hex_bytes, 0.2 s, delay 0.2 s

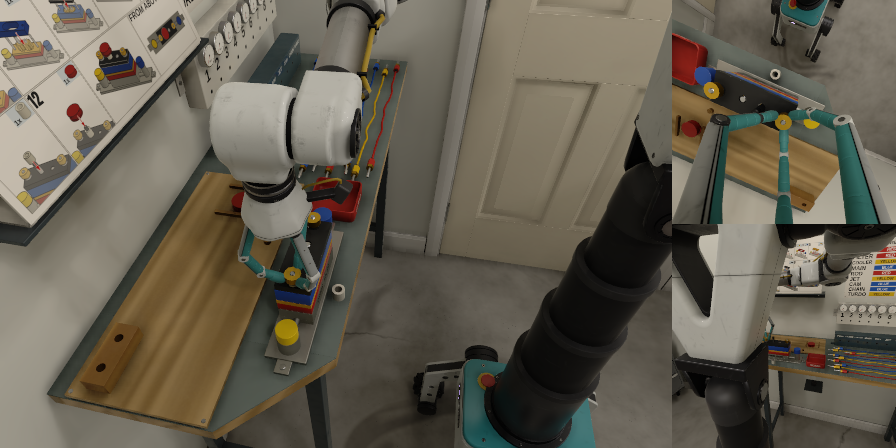R -78 553 431, 3 99 14, -34 14 -93, 19, tips 0 -16 199, 13 7 198, -15 8 199. Base. Camera 663, -2 72 69, 100 3 0

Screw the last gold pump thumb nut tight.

7FA80480180B80DD16F998007F280481680D808800800800800800800
